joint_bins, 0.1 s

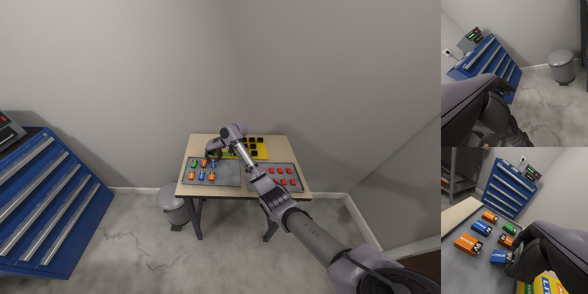R joints 42 23 73 45 -88 -38, 644 -376 42, 1 4 -100, 80 60 3, 12, tips 15 26 124, 22 65 126, 5 43 73, -11 40 65, -27 38 58. L joints -5 11 132 8 -90 8, 415 301 -8, 0 0 -100, -100 0 0, 96, tips 15 12 123, 26 -105 124, 5 -106 125, -16 -106 122, -40 -102 103. Torso joints 388. Base. Head -41 45. Camera 221 -54 655, 53 -47 -70, -66 -75 0

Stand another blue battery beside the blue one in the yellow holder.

116 126 149 118 135 128 27 128 128 128 128 128 128 128 128 128 128 128 128 128 128 128 128 128 128 128 128 128 255 128 128 128 128 128 128 128 128 128 128 128 128 128 128 128 128 128 128 128 128 128
